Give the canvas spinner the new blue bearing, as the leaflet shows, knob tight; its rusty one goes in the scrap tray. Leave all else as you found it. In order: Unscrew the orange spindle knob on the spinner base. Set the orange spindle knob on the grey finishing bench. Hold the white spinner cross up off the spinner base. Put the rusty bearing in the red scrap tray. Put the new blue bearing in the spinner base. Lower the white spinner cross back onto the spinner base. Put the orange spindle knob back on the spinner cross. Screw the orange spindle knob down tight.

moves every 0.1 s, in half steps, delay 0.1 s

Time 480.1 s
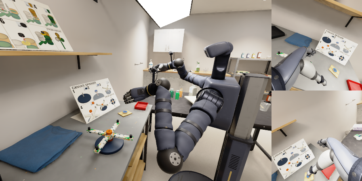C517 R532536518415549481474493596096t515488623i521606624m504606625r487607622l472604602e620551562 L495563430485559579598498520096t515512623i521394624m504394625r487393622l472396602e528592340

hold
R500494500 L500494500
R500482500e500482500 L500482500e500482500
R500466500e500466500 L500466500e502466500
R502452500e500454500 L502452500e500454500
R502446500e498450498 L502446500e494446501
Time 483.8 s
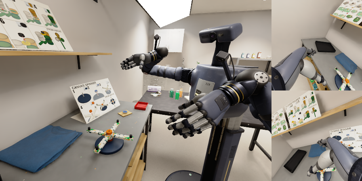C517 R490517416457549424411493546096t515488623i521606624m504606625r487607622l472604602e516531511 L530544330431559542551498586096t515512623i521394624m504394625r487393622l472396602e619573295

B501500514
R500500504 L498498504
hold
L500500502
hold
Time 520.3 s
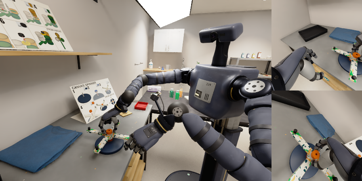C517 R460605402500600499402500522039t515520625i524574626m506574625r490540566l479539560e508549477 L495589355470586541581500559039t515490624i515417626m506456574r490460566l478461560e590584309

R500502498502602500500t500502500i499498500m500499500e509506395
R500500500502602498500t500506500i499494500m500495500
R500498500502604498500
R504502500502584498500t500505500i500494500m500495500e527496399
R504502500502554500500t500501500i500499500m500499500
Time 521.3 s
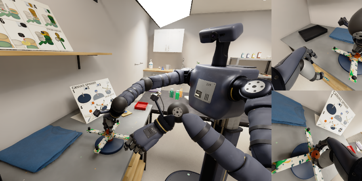C517 R460605401500600500431500572025t516528624i523567625m505569625r490540563l479539556e511549456 L495589355470586541581500559039t515490624i515417626m506456574r490460566l478461560e590584309

R504500502500390498500r500500497
R502500502500388500500t500525491i499486496m500486495r500500497l500500498
R502500502500388500500t499524491i499487496m500487495r500501497l500500498
R502500502500390498500t499522493i499489497m501489496e504492596
R502500502498394498500t498520494i498490497r500501498l500501498
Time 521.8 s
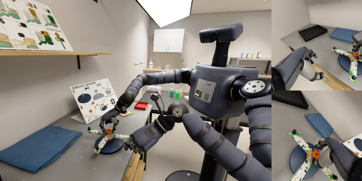C517 R460605402500600501402500478024t517528624i524566625m505569625r490540558l479539553e508547484 L495589355470586541581500559039t515490624i515417626m506456574r490460566l478461560e590584309

R502500502498400498500t498518494i498491497m501490496
R500500502498412498500t498517495i498492498m500490497r499501499
R500500502498422500500t499516495r499501499l500501499e504498522
R498500502498426500500t499517495i499491498
R498500502500428498500m500489496r500501499l500501499
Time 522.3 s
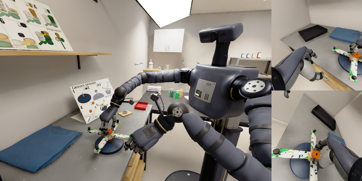C517 R461605402500600501454500411025t515528624i524566625m506569625r490542556l478541551e510547493 L495589355470586541581500559039t515490624i515417626m506456574r490460566l478461560e590584309

R498500502500428498500
R496500502500426498500
R496500500500418500500
R496500500500412500500t499516495i498493498m500491497r500501500
R498500500498428498500t499507498i499497499m500496499
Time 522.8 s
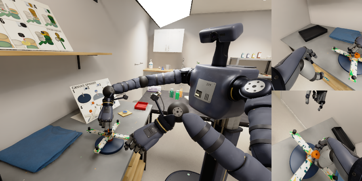C517 R460605402499600501519501402025t516528624i524566625m507569625r490542556l478541551e509553479 L496589355470586541581500559039t515490624i515417626m506456574r490460566l478461560e590584309

R500500500498454498500t499500500i500501500m500501500r500499500
R500500500500502500500t499499500i500502500m500502500r500499500
R500500500502552500500t499498500i500503500m500503500
R500500500502578500500t499497500i500504500m500504500
R502500500500582500500t500495500i500506500m500504500r500499502l500499503e505488578
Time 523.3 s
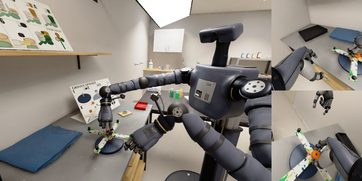C517 R460605402500600501498501400033t515523624i524570625m507573625r490542556l478541551e509554483 L495589355470586541581500559039t515490624i515417626m506456574r490460566l478461560e590584309

R502500498498580500500i500504500m500502500r500499506
R502498498498578500500r500499505l501498506
R502498498500574500500l501499503
R502500498500574500500i499500500r500500502e501488508
R500500498500578500500r500500502l500500502
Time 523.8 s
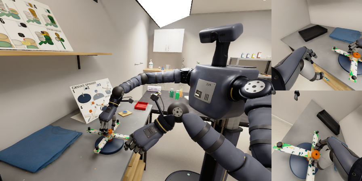C517 R461605402500600501433500425039t515520624i524574625m507574625r490540562l479539556e510548493 L495589355470586541581500559039t515490624i515417626m506456574r490460566l478461560e590584309

R500500498500580500500r500500502
R500500498500586500500r500500502
R498500498500596500500r500500502l500500502
R498500498500602500500r500500502e494504426
R498500498502604500500
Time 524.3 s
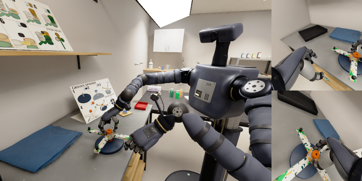C517 R460605402500600499400500492039t515520624i523574625m507574625r490540565l478539559e509549482 L495589355470586541581500559039t515490624i515417626m506456574r490460566l478461560e590584309

R498500498502604500500e501504402
R500502500502602500500
R500500500502602500500t500505500i500495500m500495500
R502500500502604498500
R504500500502588498500i500495500m500495500e527494397
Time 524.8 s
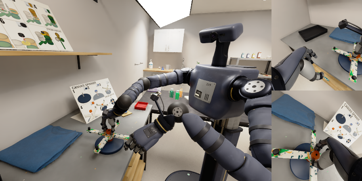C517 R459605401499600499435500576032t515523624i523570625m507571625r490540566l478539559e512552455 L495589355470586541581500559039t515490624i515417626m506456574r490460566l478461560e590584309

R504502500502558498500t500504500i500495500m500495500
Rt500504500m500499500e511488469
R504500502500494500500t500499500i500499500
R504500502500458500500t501510497i499494498m499493497r500500499l501500499
R502500500500422498500t502521493i499489496m499488495r500500497l501500497e471488585
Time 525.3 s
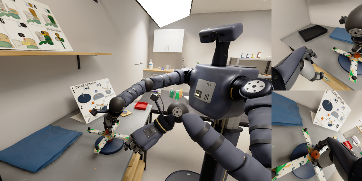C517 R460605401499600500439500579025t516527624i524567625m506569625r490540565l479539559e513550451 L495589355470586541581500559039t515490624i515417626m506456574r490460566l478461560e590584309

R502500500500400498500t501518494i499490497m499490496
R504498502500392500500t500519495i499490498m500490497r500500497l501500497
R502498502500388500500t501521493i498489497m500489496r500500497l501500498
R502498502500388498500t501524492i498487496m500487496l500500498
R502498502500390498500t501525491r500500497l500500498
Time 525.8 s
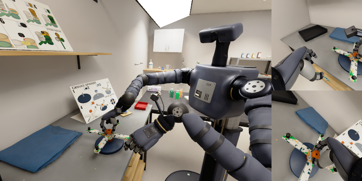C517 R460605402500600501401500490023t516528624i524566625m506568625r490540561l479539555e508547479 L495589355470586541581500559039t515490624i515417626m506456574r490460566l478461560e590584309

R502500502498394500500t500524491l500500498
R502500502498400500500t500522493i499489497m500488496r500501497l500501498e507496560
R500500502498410498500t500520494m500489496l500501498
R500500502498420498500t500518494i499490497m500489496
R500500502498426498500t500516495i498491498m500490497r499501499l500501499
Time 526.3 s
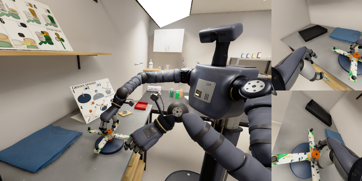C517 R461605402500600501437501423024t516528624i524566625m506568625r491541557l479540552e510547493 L495589355470586541581500559039t515490624i515417626m506456574r490460566l478461560e590584309

R498500502500428500500t500515496i498492498m500491497r499501499
R498500502500428500500t500514496l500501499
R498500502500426500500i499493498m500492497r500501499
R498500500500420500500
R498500500500412500500
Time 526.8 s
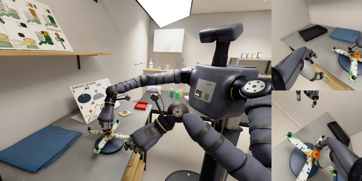C517 R460605402500600501500501400024t516528624i524566625m506568625r490542556l478541551e509553485 L495589355470586541581500559039t515490624i515417626m506456574r490460566l478461560e590584309

R498500500500424500500t499507498i499497499m500496499
R500498500500450500500t499500500i499500500m500501500
R500498500500474500500t500499500i500502500m500502500
R500498500500488500500t500498500i500503500m500503500
Rt499497500i500504500m500504500
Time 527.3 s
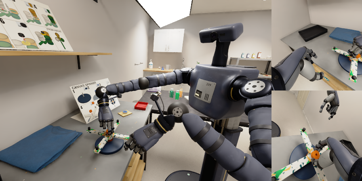C517 R460605402500600499541499409030t517525624i523569625m506570625r490543556l478541551e509553470 L495589355470586541581500559039t515490624i515417626m506456574r490460566l478461560e590584309

R500500500t499495500i500506500m500504500r500498502l500499502
Rr500499504l501498505
Rt499497500l500499504
R498500500502524500500r500499506
R498500500502558500500l500500502
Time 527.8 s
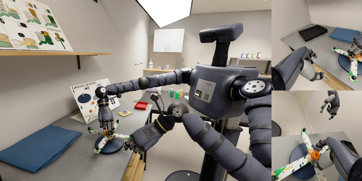C517 R460605402500600501529501404039t515520624i523574625m506574625r490540562l478540555e509553472 L495589355470586541581500559039t515490624i515417626m506456574r490460566l478461560e590584309

R502500502500578500500r500499505e505504600
R504500502498582500500r500500502
R502500500498580500500r500500502l500500502
R502500498498576500500
R502498496498574500500
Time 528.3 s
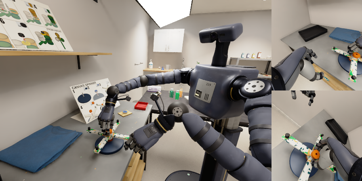C517 R460605402500600500458500409039t515520624i523574625m506574625r490540566l478540558e510551492 L495589355470586541581500559039t515490624i515417626m506456574r490460566l478461560e590584309

R502498498500576500500l501500501
R502500500500578500500
R500500498500582500500
R500500496500586500500l500499501
R498498496500596500500
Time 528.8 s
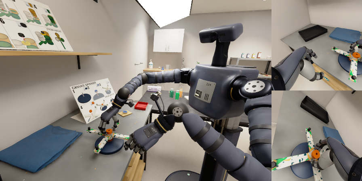C517 R461605402500600500407500462039t515520624i523574625m506574625r490540566l479539559e509548489 L495589355470586541581500559039t515490624i515417626m506456574r490460566l478461560e590584309

R498500498500606500500
R498500498502610500500e496502404
R500500500502612500500m500499500
R500498500502614500500t500505500i500495500m500495500
R500502500502614498500
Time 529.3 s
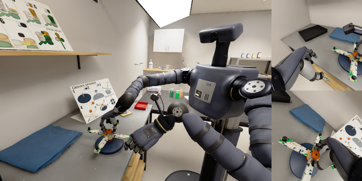C517 R460605402499600499414500551037t515521624i523573625m506572625r490540566l479539560e509551465 L495589355470586541581500559039t515490624i515417626m506456574r490460566l478461560e590584309

R502502500502592498500i500495500m500495500
R504502500502558498500t500504500i500495500m500498500
R504502500502522498500t500501500m500499500
R504502502502492500500t501514496i499494498m500492497r500500498l500501499e497494506
R502500502500454500500t502524492i498489496m499487495r500500497l501500497e482490550
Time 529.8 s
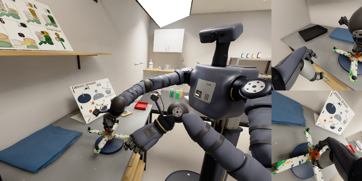C517 R460605401500600500439500579026t516527624i524568625m507569625r490540565l478539559e513551452 L495589355470586541581500559039t515490624i515417626m506456574r490460566l478461560e590585309

R502500500500420500500t503529489i498485495m499484494l501501497
R502498502500400500500t502529489r500500497
R502498502500392498500t502530489i498483495m500483494r500500497l501500498
R502500502500392498500t502531488r500500497l500500498e493486603
R502500502498392500500t502530488i498484495r500500497l500500498
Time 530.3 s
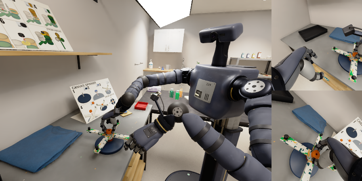C517 R460605402500600501400500508025t516527624i523567625m506568625r490540561l479540555e508549477 L495589355470586541581500559039t515490624i515417626m506456574r490460566l478461560e590584309

R502500502498394500500t502527490i499486496m500486494r500500497l500500498
R502500502500396498500t501524492i499488496m500487495l500501498e508494568
R500500502500404498500t501520494i498489497m499489496r500501498l500501498e506482548
R500500502498416498500t501518494i498490497m499489496l500501498
R498500502498424500500t501518495i498491498r500501499
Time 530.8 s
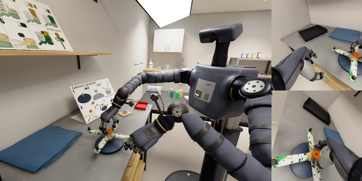C517 R461605402500600501433501426025t515527624i524566625m506568625r490540558l479541552e509546493 L495589355470586541581500559039t515490624i515417626m506456574r490460566l478461560e590584309

R498500502498426500500t501517495m500490496r499501499l500501499
R498500502498426498500t502519494m500489496
R498500500500426498500t502520494r500501499
R498500500500420500500t502521494i499490497r500502499
R498500500500412500500t502522493m500488496
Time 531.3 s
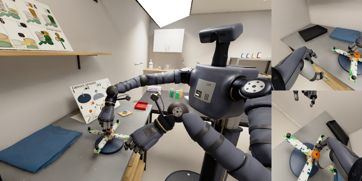C517 R460605402500600500505500400025t514527624i524566625m506568625r490542556l478542551e509552486 L495589355470586541581500559039t515490624i515417626m506456574r490460566l478461560e590584309

R498494500500420500500
R500484500500442500500
R500478500500468500500
R500486500500486502500
R500496502t503515496i499493498m499491497
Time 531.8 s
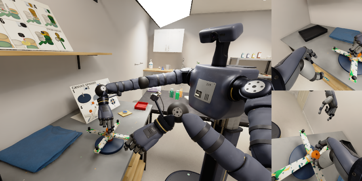C517 R460602402500600500541500409025t514527624i524566625m507568625r490543556l478542551e509551471 L495589355470586541581500559039t515490624i515417626m506456574r490460566l478461560e590584309

Rt503514496i499494498m499492497
hold
R500498500 L496500504
R500494500t502517496i498492498m500491497 L491502513
R500488500t502518495m500490497 L479502530500502500500
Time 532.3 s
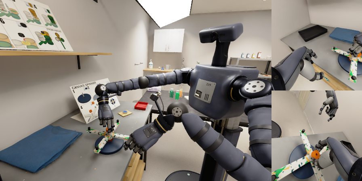C517 R460601402500600500541500409026t515527624i524566625m506568625r490543556l478542551e509551471 L494589357470586541581500559039t515490624i515417626m506456574r490460566l478461560e588585310

R498480502t502519495i499491498 L462506553500504500500
R496470504500504500500i499491498 L450508569500504500500
R493458509500510500500t501518495 L442508577500504500500
R490446519500518500500t501517495 L441508581500504502500
R483434530500526500500i499492498m500491497 L441510583500506502500e441496561
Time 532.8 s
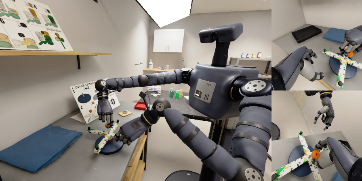C517 R459592404500600500534500406025t515527624i524566625m506568625r490543556l478542551e508547475 L481591374472586542583500556039t515490624i515417626m506456574r490460566l478461560e573587323

R476432542500532500500t502516496i499493498 L441512583502506502500e445492561
R468438551500534500500t502515496 L441512581502504502500e447492565
R463452559500536498500 L444516577500504502500e454494566
R460470566500536498500 L446518575500504502500e459490564
R456492568500536500500m499492497 L453516562502504502500
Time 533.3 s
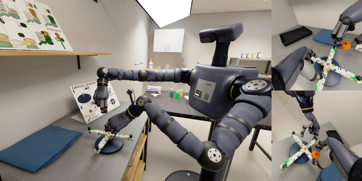C517 R450578418501600500503500400025t515527624i524566625m507568625r490543556l478542551e508540488 L465595395474586544586500552039t515490624i515417626m506456574r490460566l478461560e559584340

R458518568500536502500t502515496e508500549 L470512543
R462538566500536500500 L484506521
R465552559500536500500m500492497 L493502507
R468564551500536500500
R472574545500536502500 L500500500
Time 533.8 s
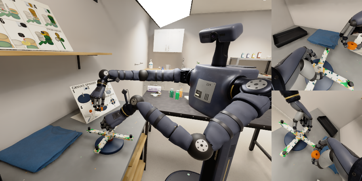C517 R439589435501600500470500405025t515527624i524566625m506568625r490543556l478542551e511544499 L461597401474585545586500551039t515490624i515417626m506456574r490460566l478461560e556583346

R475580538500536502500
R479582534502536500500t502516496m500491497
R482582528502534500500t502519494i498491497m500490496
R488582521500528502500t502521494i498490497m500489496e507524509
R493578515500518502500t502522493
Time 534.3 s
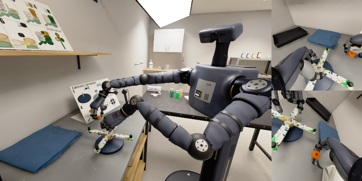C517 R434611443501600500442501419025t515527624i523566625m506568625r490543556l478542551e513553504 L461597402474585545586500551039t515490624i515417626m506456574r490460566l478461560e556583346

R497568508500510502500t502523493i499489497m500488496
R498556502t502517495i499493498m500491497
R500538500t502516496m500492497
R500524498500500500500t502515496
R500514500
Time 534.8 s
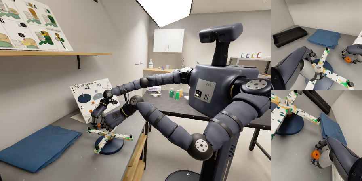C517 R433625445500600500438501422025t515526624i523566625m507568625r490543556l478542551e514559502 L461597402474585545586500551039t515490624i515417626m506456574r490460566l478461560e556583346

R500506500t501509498i499496499m500495499
Rt500501500i500499500m500499500
Rt500499500i500501500m500501500
Rt500498500i500503500m500503500
Rt500497500i500504500m500504500
Rt500493500i500507500m500508500r500499502l500499501
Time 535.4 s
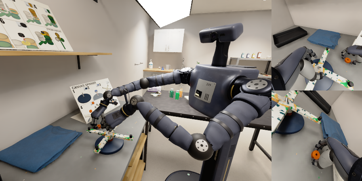C517 R433625445500600500438500422030t515524624i524568625m507570625r490543556l478542551e514559501 L461597402474585545586500551039t515490624i515417626m506456574r490460566l478461560e556583346

Rt500488500i500510500m500512500r500497503l501498503
Rt500488500m500511500r500498506l501498506
Rt500493500i500507500m499509500r500499504l500500504
Rt500499500i500505500r500500503l500500502
Rt500502500r500500502l500500502
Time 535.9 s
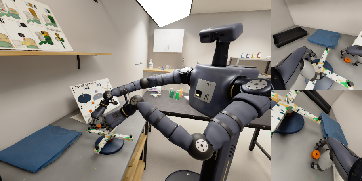C517 R433625445500600500438500421054t515512624i524579625m506583625r490540562l478540556e514559501 L461597402474585545586500551039t515490624i515417626m506456574r490460566l478461560e556583346

Rm500501500r500500502
Rm500499500r500500502
Rt501505500i500498500r500500502l501499502
Rt501512499i500494500m500495500r500500499l501500500
R500500498t501519497i499491499m500492499r500500497l501500497 L500506500
R500496500t501515497i499491499m500492499l501500497 L500518500500502500500
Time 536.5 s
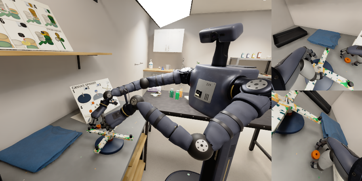C517 R433625444500600500438500421038t516524623i523576625m506579625r490540563l479539558e514559501 L461597402474585545586500551039t515490624i515417626m506456574r490460566l478461560e556583346

R500488500t499490501i500503501m501500501r500500502l500500502 L500532500
R500474500r500500504l500500502 L502546498
R502472498i501506501l500500502 L502546498
R500484500m500501500l500500501
L500504500
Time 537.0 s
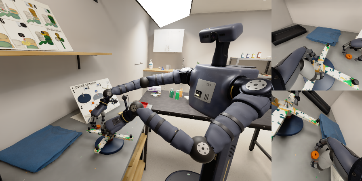C517 R433620444500600501438500421049t514515624i524579626m507579625r490540566l479539559e514557503 L461607401474585545587500550039t515490624i515417626m506456574r490460566l478461560e559587346

R500500500
hold
Lt500499501
R502480500498506500500 L500510500t500490501i500509500
R504448498492514499500 L498524500t500488500i500511500
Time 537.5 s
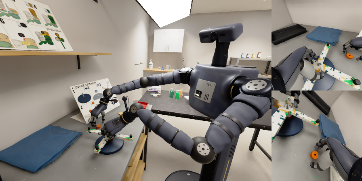C517 R433617444500600499436500423050t514514624i524579626m507579625r490540566l479539559e514557503 L461608401474585545587500550031t515485625i515422626m506456574r490460566l478461560e559587347

R504434498488522497500 L500526500i500512500
R506440495486528495500 Li500506500
R506450495483534493500 Lt500493499i501510498m500500499r500500499l501500499
R506452495483536493500 Lt501477494i503526492m500500497r500500497l501500497
R505454494483534493500 Lt503463487i506539484
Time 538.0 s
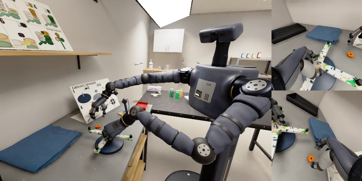C517 R435602443502599485417493445050t514514624i524579626m507579625r490540566l479539559e516550512 L460610401474585545587500550023t516479624i515427625m506456572r490460564l479461558e560589347

R505454494484534495500e506474522 Lt503462486i505538484m500500497r500500497l501500497
R507456493484534495500 Lt503462485i506539483m500500497r500500497l501500498
R509454491483534493500 Lt503464487i506538485m500500497r500500497l500500498
R509456489483534493500 Lt503466488i504536486m500500497r500500497l500500498
R507454491483534493500 Lt502469489i503535487m500500497r500500497l500500498
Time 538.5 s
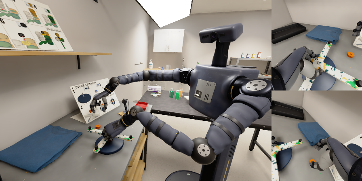C517 R437590440500595469403492475050t514514624i524579626m507579625r490540566l479539559e518545517 L461610401474585545587500550021t516478624i514428625m506456568r490460560l479461554e560589347

R509456489483534493500 Lt502471491i504532489m500500497l500499498
R511458487486534495500 Lt502474492i505529491m500500497r500499498l500499498
R513458487486532495500 Lt501479495i502524494m500500497r500499498l500499498
R513458487483532493500 Lt500488498i500515497
R513462487485532493500 Lt500486497i501518496m500499498r500499498l500499499
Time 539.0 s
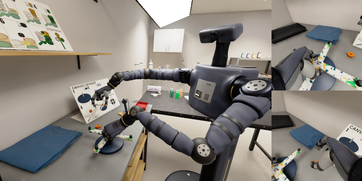C517 R440578436493590456400496507050t514514624i524579626m507579625r490540566l479539559e519542519 L461610401474585545587500550023t515479624i515427626m506456563r490459557l478459552e560589347

R513466485488530495500e495482494 Lt501483496i502520495
R511472485490524497500 Lt501480495i503523494r499498499
R507480491492516497500 Lt502475493i504528491
R504488496 Lt502472492i504531490
R502496498498502498500 Lt502471491i504531489
